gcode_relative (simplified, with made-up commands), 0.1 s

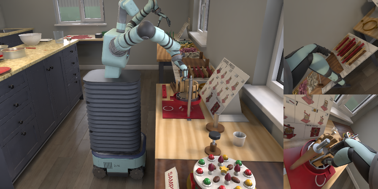R 480 -328 185, 1 0 -100, 47 -88 1, 5, tips 12 31 105, 18 48 105, 3 49 105. L 378 415 429, 0 0 -100, -100 0 0, 81, tips 13 10 103, 18 -89 104, 3 -90 105. Base. Camera 322 -1637 629, -7 92 -39, 100 6 -2

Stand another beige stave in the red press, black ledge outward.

T1 G91 G1 X-0.5 Y-0.1 Z-2.7 A0.0 B0.0 C0.0 S0.0
